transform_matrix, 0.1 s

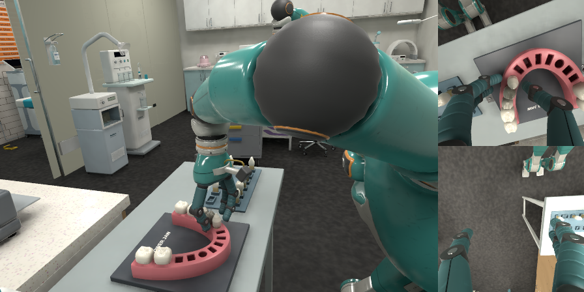R 371 -327 253, 0 0 -100, 0 100 0, 126, tips 0 -75 146, 12 74 147, -12 74 147. L 445 235 57, 2 3 -100, 37 93 3, 40, tips 0 27 146, 12 -23 146, -12 -38 147. Base. Camera 272 701 391, 30 -89 -34, -95 -30 -6
right matrix: -1.000 0.001 0.000 0.371 0.001 1.000 0.001 -0.327 0.000 0.001 -1.000 0.253; gripper: 0.126; thumb: 0.000 -0.075 0.146; index: 0.012 0.074 0.147; middle: -0.012 0.074 0.147
left matrix: -0.927 0.375 0.017 0.445 0.375 0.927 0.027 0.235 -0.006 0.031 -0.999 0.057; gripper: 0.040; thumb: 0.000 0.027 0.146; index: 0.012 -0.023 0.146; middle: -0.012 -0.038 0.147
base: 0.000 0.000 0.000

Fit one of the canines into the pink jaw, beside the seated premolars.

left matrix: -0.927 0.375 0.018 0.445 0.375 0.927 0.026 0.233 -0.006 0.031 -0.999 0.080; gripper: 0.044; thumb: 0.000 0.028 0.146; index: 0.012 -0.028 0.146; middle: -0.012 -0.035 0.147
